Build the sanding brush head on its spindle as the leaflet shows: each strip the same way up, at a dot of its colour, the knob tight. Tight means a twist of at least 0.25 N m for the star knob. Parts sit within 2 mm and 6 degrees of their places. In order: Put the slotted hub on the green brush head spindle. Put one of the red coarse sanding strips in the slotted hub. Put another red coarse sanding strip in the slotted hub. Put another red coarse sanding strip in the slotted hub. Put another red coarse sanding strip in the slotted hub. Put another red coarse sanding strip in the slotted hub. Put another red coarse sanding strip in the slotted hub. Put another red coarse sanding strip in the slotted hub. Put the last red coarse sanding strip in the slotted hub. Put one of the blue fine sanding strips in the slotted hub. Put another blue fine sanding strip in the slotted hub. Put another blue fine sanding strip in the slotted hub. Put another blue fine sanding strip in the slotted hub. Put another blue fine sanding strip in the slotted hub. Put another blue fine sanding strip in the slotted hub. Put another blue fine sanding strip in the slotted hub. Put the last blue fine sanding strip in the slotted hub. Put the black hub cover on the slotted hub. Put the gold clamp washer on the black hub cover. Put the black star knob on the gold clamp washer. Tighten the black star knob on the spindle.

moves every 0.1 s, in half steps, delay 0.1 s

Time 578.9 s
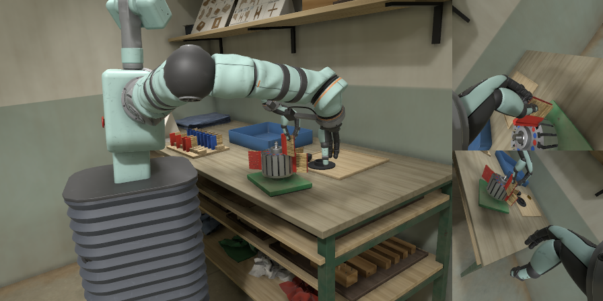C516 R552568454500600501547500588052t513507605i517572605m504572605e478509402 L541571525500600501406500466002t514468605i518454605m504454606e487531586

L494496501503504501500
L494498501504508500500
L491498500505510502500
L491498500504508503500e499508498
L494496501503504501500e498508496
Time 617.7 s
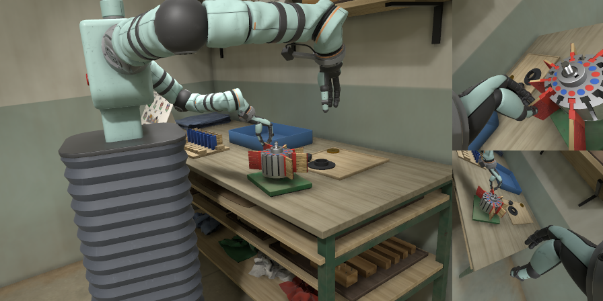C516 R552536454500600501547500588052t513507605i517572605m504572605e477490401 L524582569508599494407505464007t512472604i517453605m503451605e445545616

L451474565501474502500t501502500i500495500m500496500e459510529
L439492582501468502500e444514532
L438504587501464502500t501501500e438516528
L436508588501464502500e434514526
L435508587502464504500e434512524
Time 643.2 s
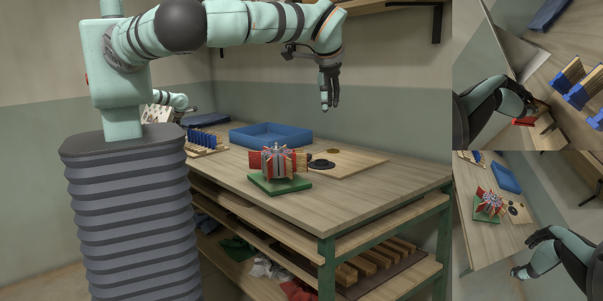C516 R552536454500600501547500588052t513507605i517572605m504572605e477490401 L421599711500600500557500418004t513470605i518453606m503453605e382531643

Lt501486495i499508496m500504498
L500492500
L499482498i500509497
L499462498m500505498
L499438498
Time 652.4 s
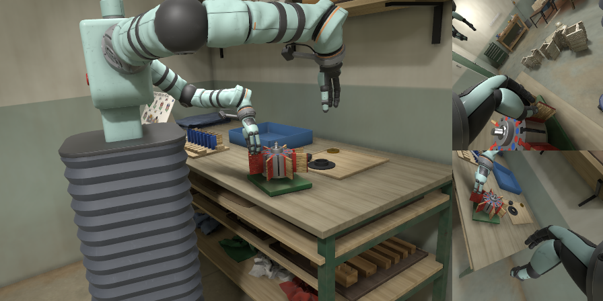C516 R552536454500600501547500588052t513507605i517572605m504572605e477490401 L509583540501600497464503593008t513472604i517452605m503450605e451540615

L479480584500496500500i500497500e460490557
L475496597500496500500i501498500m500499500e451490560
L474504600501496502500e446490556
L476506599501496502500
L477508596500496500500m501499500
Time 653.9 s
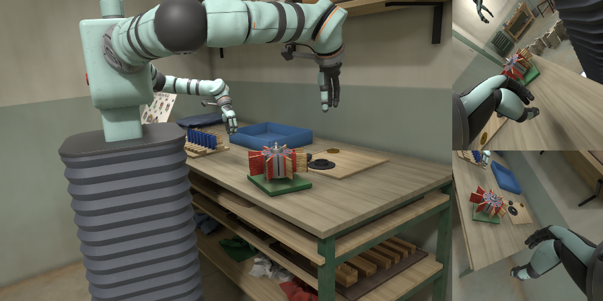C516 R552536454500600501547500588052t513507605i517572605m504572605e477490401 L490583619501600498451502587015t513475604i518447605m504446605e409525649

L477506596503496501500
L475508597503496501500
L476506599503494501500
L477506596
L477506596502496499500
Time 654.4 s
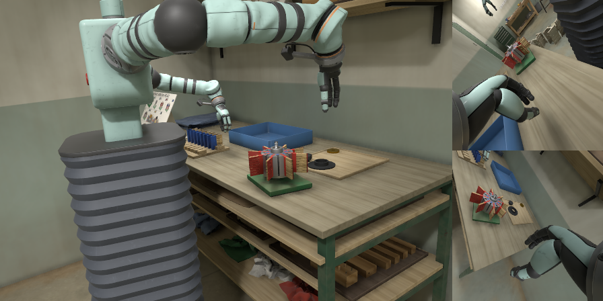C516 R552536454500600501547500588052t513507605i517572605m504572605e477490401 L483586646501600499447501585015t513475604i518447605m504446605e406523650

L476506595502494499500
L476506592501494502500
L481508580503496501500
L486510564503496501500
L490514541
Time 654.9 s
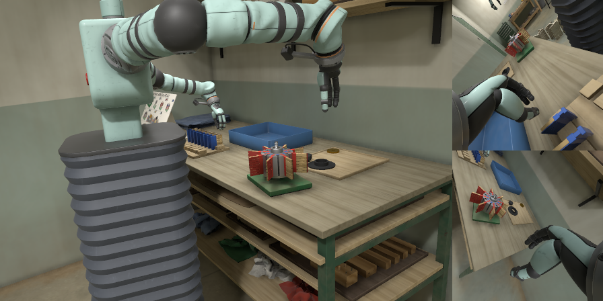C516 R552536454500600501547500588052t513507605i517572605m504572605e477490401 L478588669501600499444501583015t513475604i518447605m504446605e411523649

L494516519
L497514504
hold
hold
hold
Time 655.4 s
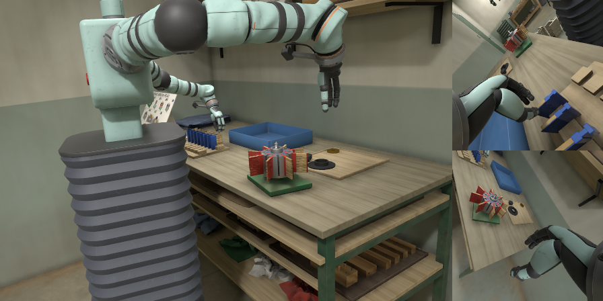C516 R552536454500600500547500588052t513507605i517572605m504572605e477490401 L476592675501600500443501582015t513475604i518447605m504446605e417525647

hold
hold
L499498498
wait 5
L499504498
L499512498
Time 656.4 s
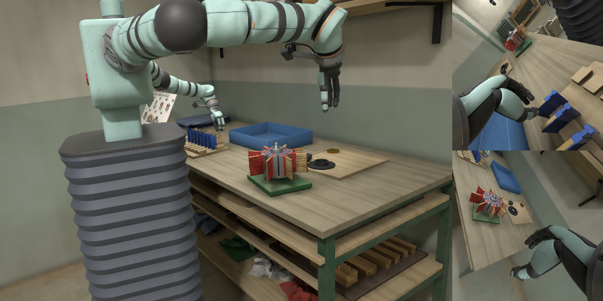C516 R552536454500600500547500588052t513507605i517572605m504572605e477490401 L476593675500600500443500582015t513475604i518447605m504446605e418525647

L499518498
L499524498
L499522498
L497514499
L497504499
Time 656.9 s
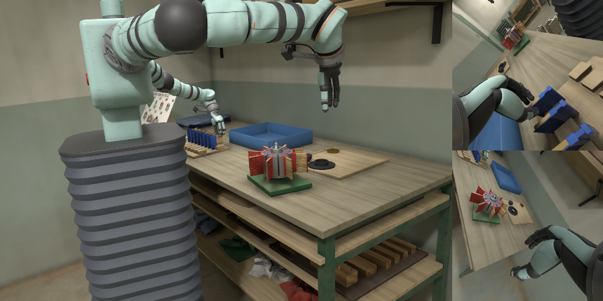C516 R552536454500600500547500588052t513507605i517572605m504572605e477490401 L476598675501600500443501582015t513475604i518447605m504446605e422527645

hold
hold
Lt500498500i500503500m500503500
Lt500495500i500505500m500505500
Li500506500
Lt500496500i500506500m500505500
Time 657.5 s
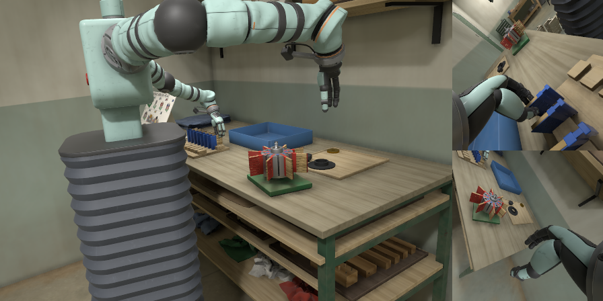C516 R552536454500600500547500588052t513507605i517572605m504572605e477490401 L476599675500600500443500582012t513473604i518449606m504449605e423527645

Lt500496500i500506500m500505500
Lt500499500i500503500m500505500
Lm500501500
Lt500494498i499505498m500501499
Lt501488496i499508497m500502498
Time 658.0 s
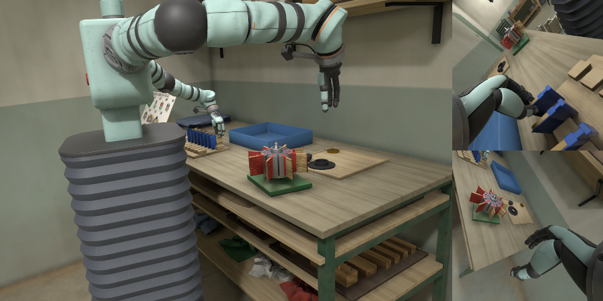C516 R552536454500600501547500588052t513507605i517572605m504572605e477490401 L476599675500600500443500582004t513471605i518455606m504454606e423527645

Lt501485495i499510496m500504498
Lm500504498
L498488501i499510496
L498474501
L499452498m500504498
L497432495
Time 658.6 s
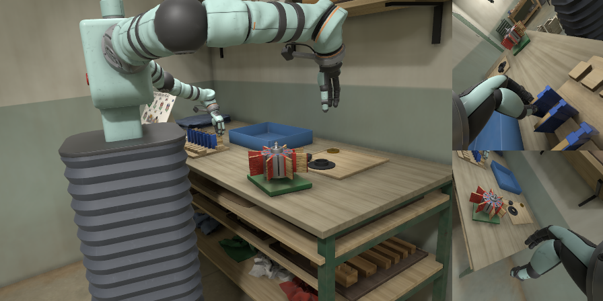C516 R552536454500600501547500588052t513507605i517572605m504572605e477490401 L477595675500600500443500582002t513469604i517455606m504454605e418525647

L500418484500494500500
L508416468500486500500
L517428448499478498500e441458520
L523446429497470499500
L527466415497464499500
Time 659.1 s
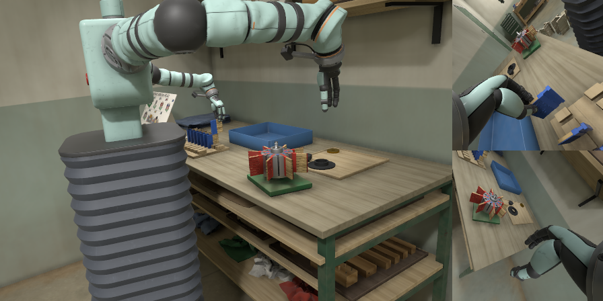C516 R551536454500600500547500588052t513507605i517572605m504572605e477490401 L479577668500600502435499576002t513469604i517455606m504454605e405517652

L530480407497460499500
L531488404497458499500
L532490403499456498500
L532490403499458498500
L532490403497460499500
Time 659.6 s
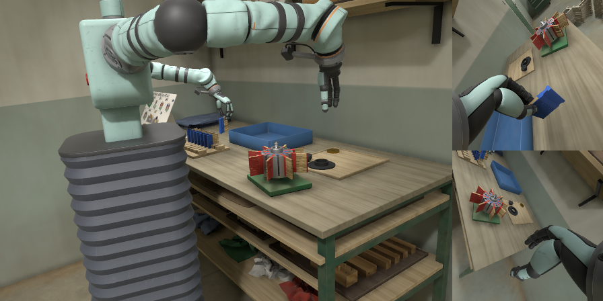C516 R552536454500600500547500588052t513507605i517572605m504572605e477490401 L488572643499600501411499546002t513469604i517455606m504454605e398510654

L531490402497458499500
L533490401499458498500e540552486
L535490404499458498500
L533490405499456498500
L533488405499456498500
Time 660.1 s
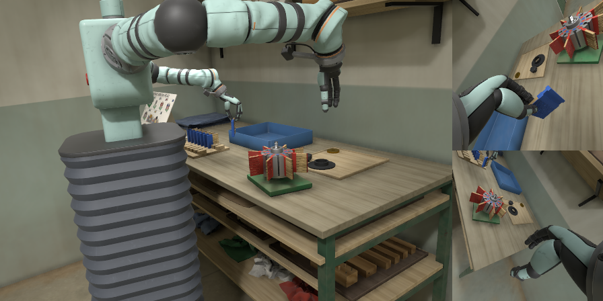C516 R552536454500600500547500588052t513507605i517572605m504572605e477490401 L498570614499600501400499505002t513469604i517455606m504454605e412523649

L532488406499456498500
L531490404499456498500
L532490406500458500500
L532490406500458500500
L530490407500458500500
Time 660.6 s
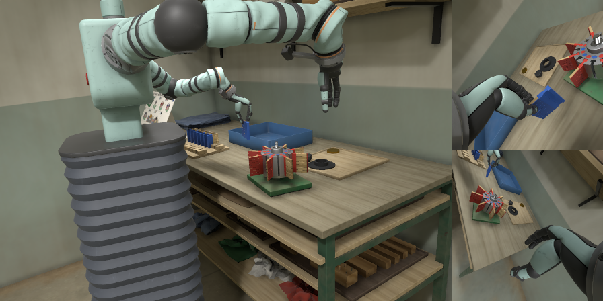C516 R552536454500600500547500588052t513507605i517572605m504572605e477490401 L509568587500600500407500464002t513469604i517455606m504454605e438539629

L526490413500460500500
L524492422502464499500
L519500438501472497500
L512510455499480498500
L506518477500488500500
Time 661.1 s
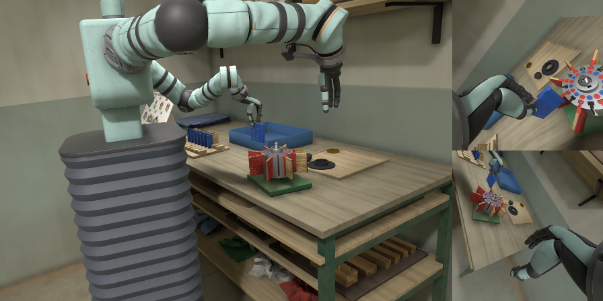C516 R552536454500600501547500588052t513507605i517572605m504572605e477490401 L516567567500600500422500437002t513469604i517455606m504454605e450546606

L500518496
L496510502
L497502504
hold
hold
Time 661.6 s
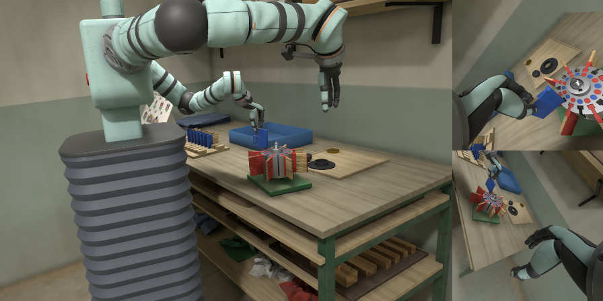C516 R552536454500600501547500588052t513507605i517572605m504572605e477490401 L517571564500600500426500433002t513469604i517455606m504454605e451547602

hold
hold
L496496502
L495496503
hold
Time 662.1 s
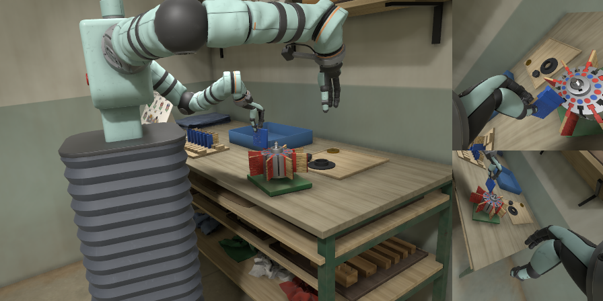C516 R552536454500600501547500588052t513507605i517572605m504572605e477490401 L517571564500600500426500433002t513469604i517455606m504454605e451548602

hold
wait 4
L498498501500498496500
L499500498
L499504498500498496500
L498506501
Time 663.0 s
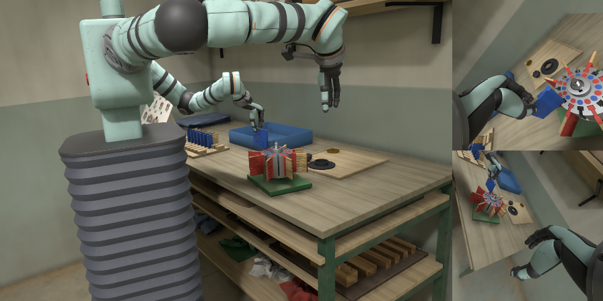C516 R552536454500600501547500588052t513507605i517572605m504572605e477490401 L517571564502600500426502432002t513469604i517455606m504454605e451548602

L496508502
L496510502
L498510501
L498508501
hold
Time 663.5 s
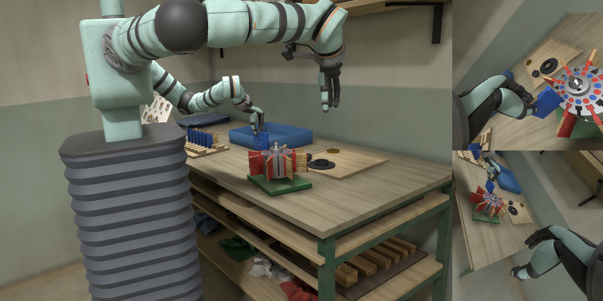C516 R552536454500600501547500588052t513507605i517572605m504572605e477490401 L517574564503600501427503432002t513469604i517455606m504454605e450548603

L496498502
hold
hold
L498506501e506494506
L498516501
L499528503
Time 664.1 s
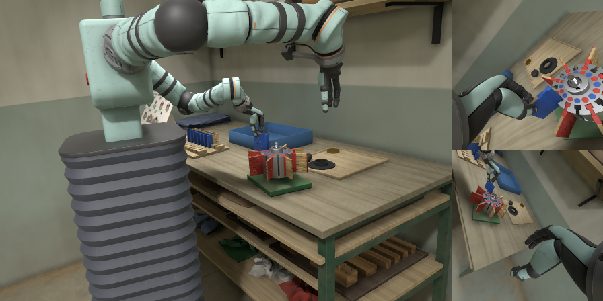C516 R552536454500600501547500588052t513507605i517572605m504572605e477490401 L517576564503600501427503432002t513469604i517455606m504454605e451547604

L497540504
L496544502
L498542501
L498532501
L496520500e504496503
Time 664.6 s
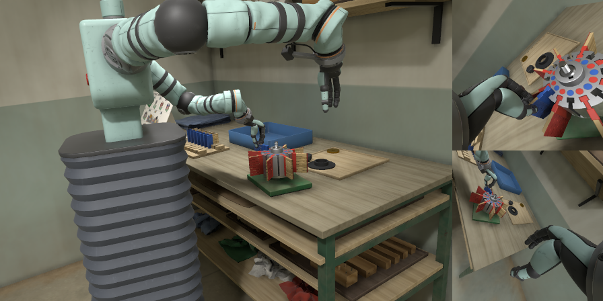C516 R552536454500600501547500588052t513507605i517572605m504572605e477490401 L517587564503600501427503432002t512469604i517455606m503454605e450548605

L496508502
hold
L498496501
hold
Lt501489496i500508497m500503499
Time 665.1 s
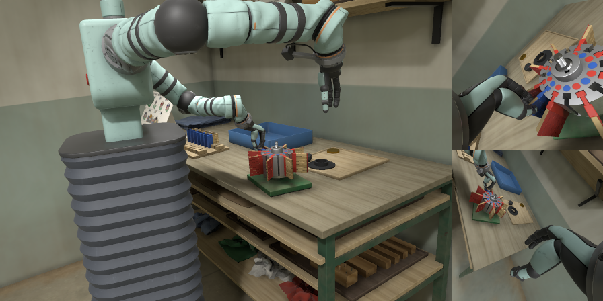C516 R552536454500600501547500588052t513507605i517572605m504572605e477490401 L517590564503600501427503432002t512469604i517455606m503454605e450547605

L496494500t500496499i500503499m500501500
L495490498t500501500i500499500m500499500
L497486499t500501500i499499500m500499500
L499476503t500502500i499498500m500498500
L498452508t500502500i500498500m500497500
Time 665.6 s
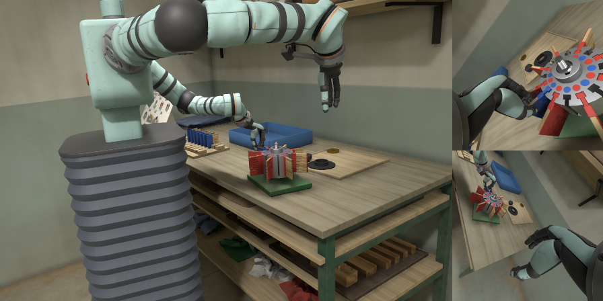C516 R552536454500600501547500588052t513507605i517572605m504572605e477490401 L517588563503600501427503432006t512471605i517453606m503452606e450547605

L492436515500496500500t500506500i500493500m500494500
L479452545500486500500t500504500e480510513
L464476578501478502500t501502500e462514531
L458494595501474502500e448518539
L455504599500474500500e442516540
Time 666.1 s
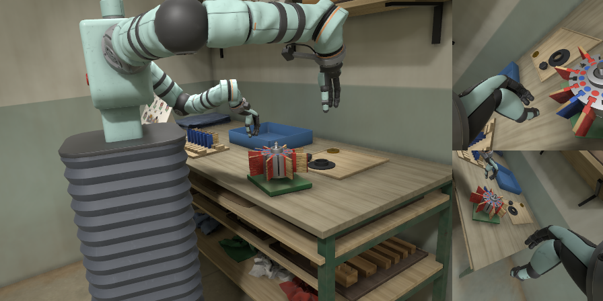C516 R552536454500600501547499588052t513507605i517572605m504572605e477490401 L512577576502600500435502424016t512476605i517446606m503447606e445549609

L456506600500472500500i501500499e443512542
L456506600501472502500e445506541
L455508599501472502500e446502538
L457506598501472502500e446496538
L455506599501472502500e448492539
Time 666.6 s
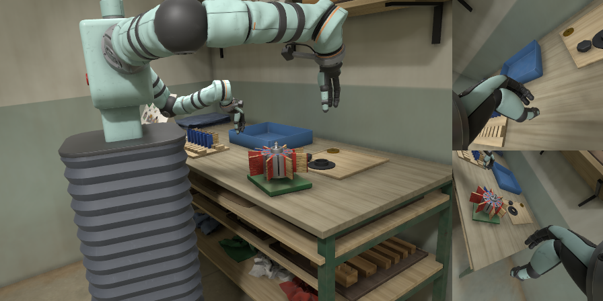C516 R552536454500600501547500588052t513507605i517572605m504572605e477490401 L500579603502600500457501410016t513475605i518446605m503446606e429552620

L455506599502472499500e449488541
L458508599502474499500e450484538
L458506599501474502500e454482536
L455504599501472502500e457478534
L456506596500472500500e458476531
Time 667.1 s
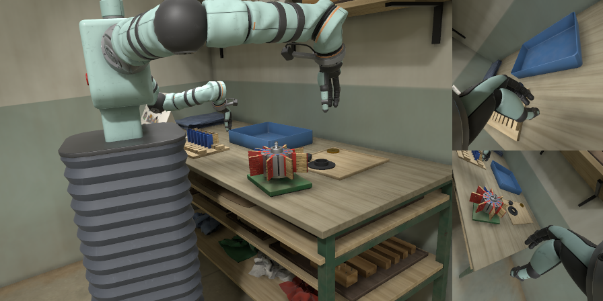C516 R552536454500600501547500588052t513507605i517572605m504572605e477490401 L488582630501600501482501402016t513475605i518446605m503446606e414548631

L457506598500472500500e460474531
L457506598500474500500e464474526
L457506598500474500500e468474524
L457504598502472499500e473474521
L457506598502472499500e478476518
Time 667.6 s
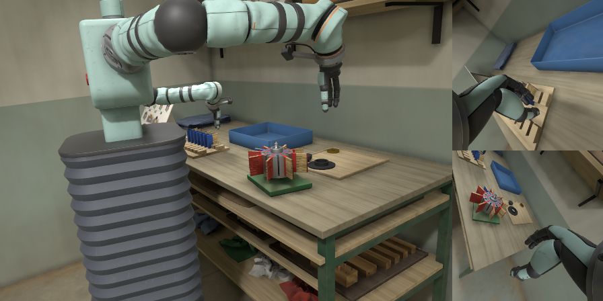C516 R552536454500600501547500588052t513507605i517572605m504572605e477490401 L476584657501600500508500400016t513475605i518446605m503446606e403540639

L456506596501474502500e483476516
L456504596501474502500e490478515
L457504598500474500500e496480514
L459506597500472500500e504482512
L456504596502472499500
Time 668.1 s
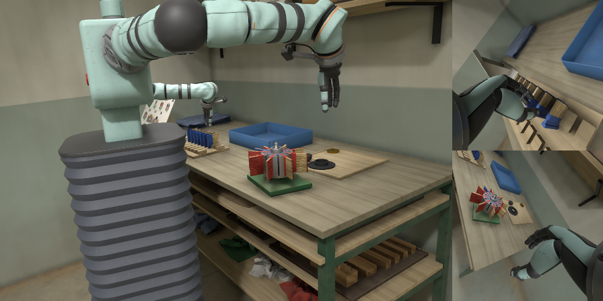C516 R552536454500600501547500588052t513507605i517572605m504572605e477490401 L464586685501600500534500406016t513475605i518446605m503446606e399534644

L457504593502474499500
L459506590500476500500
L467508574500480500500
L475510556503484501500
L486514533503490501500
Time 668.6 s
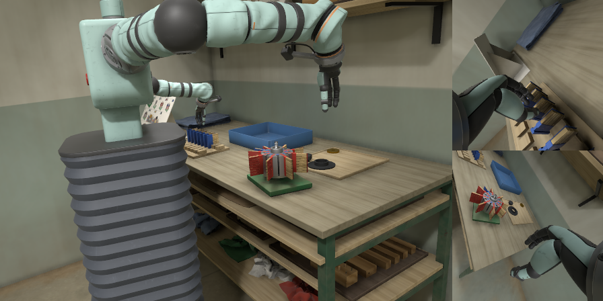C516 R552536454500600500547500588052t513507605i517572605m504572605e477490401 L452589710501600500556499417016t513475605i518446605m503446606e406530646

L495518512
L498512501
hold
hold
hold
hold
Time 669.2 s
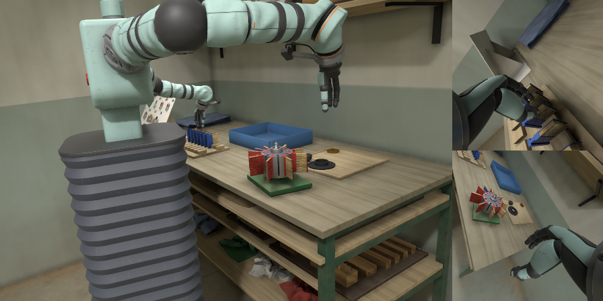C516 R552536454500600500547500588052t513507605i517572605m504572605e477490401 L452592712500600500557500418016t513475605i518446605m503446606e408530646

hold
L501498497
hold
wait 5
L499504498
L499512498
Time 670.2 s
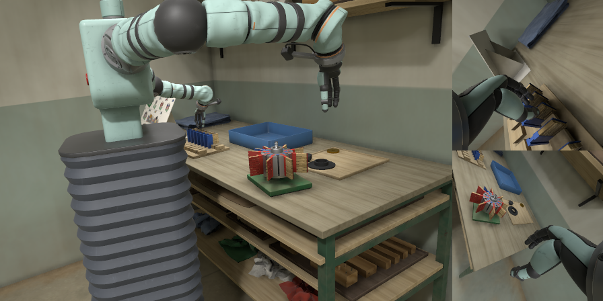C516 R552536454500600500547500588052t513507605i517572605m504572605e477490401 L452592711500600500557500418016t513475605i518446605m503446606e409531646

L497520499
L497526499
L497522499
L497514499
L499506498
